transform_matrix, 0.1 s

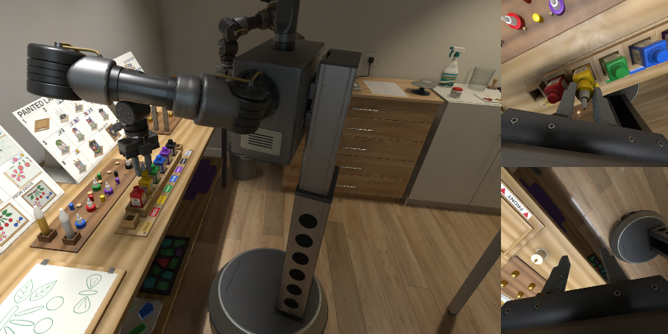R 416 -443 174, 0 0 -100, -98 18 0, 50. L 417 223 115, 0 0 -100, -38 -92 0, 27. Base. Camera -164 882 668, 26 -80 -54, -94 -34 5
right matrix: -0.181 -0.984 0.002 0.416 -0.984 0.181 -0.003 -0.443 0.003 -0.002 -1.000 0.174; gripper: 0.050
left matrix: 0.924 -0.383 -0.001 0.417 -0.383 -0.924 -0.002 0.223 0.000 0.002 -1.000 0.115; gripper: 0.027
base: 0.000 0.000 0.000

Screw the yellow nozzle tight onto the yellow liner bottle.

right matrix: -0.181 -0.984 0.001 0.416 -0.984 0.181 -0.003 -0.443 0.003 -0.002 -1.000 0.174
left matrix: 0.923 -0.384 -0.001 0.416 -0.384 -0.923 -0.002 0.223 0.000 0.003 -1.000 0.109; gripper: 0.015
